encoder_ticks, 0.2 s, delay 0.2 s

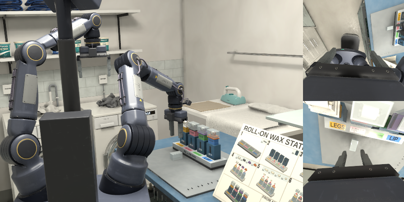R joints -22 46 -74 89 32 63 1, 459 -417 133, 0 0 -100, -80 -60 0, 44. L joints -51 34 2 49 -14 113 48, 374 -55 457, 0 0 -100, 0 -100 0, 110. Torso joints 576. Base. Camera -1096 -148 622, 98 -10 -20, -11 -99 -4
1798,2571,1207,3060,2414,2763,2061,44,1473,2433,2067,2605,1886,3330,2598,110,576,0,0,2048

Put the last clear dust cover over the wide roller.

1808,2613,1205,3084,2468,2735,2158,44,1473,2433,2067,2607,1886,3329,2598,110,577,0,0,2048
